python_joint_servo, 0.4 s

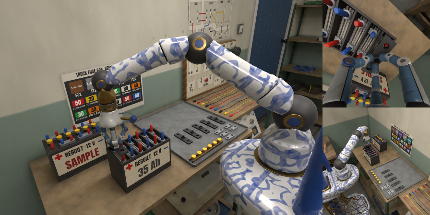R joints -21 54 34 67 -29 69 -39, 511 364 203, -2 -2 -100, -8 100 -2, 15, tips 0 -16 145, 15 7 144, -13 5 144. Torso joints 593. Base. Camera -104 615 666, 71 -55 -45, -63 -77 -4
arm.servo_j([-0.370, 0.939, 0.600, 1.162, -0.514, 1.213, -0.684])
arm.gripper.move(0.015)
arm.move_thumb(0.000, -0.016, 0.145)
arm.move_index(0.015, 0.007, 0.144)
arm.move_middle(-0.013, 0.005, 0.144)
torso.move(0.593)
base.move(0.000, 0.000, 0.000)

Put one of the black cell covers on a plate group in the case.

arm.servo_j([-0.371, 0.946, 0.596, 1.169, -0.517, 1.199, -0.680])
arm.gripper.move(0.000)
arm.move_thumb(-0.001, -0.002, 0.138)
arm.move_index(0.001, -0.005, 0.135)
arm.move_middle(-0.001, -0.003, 0.138)
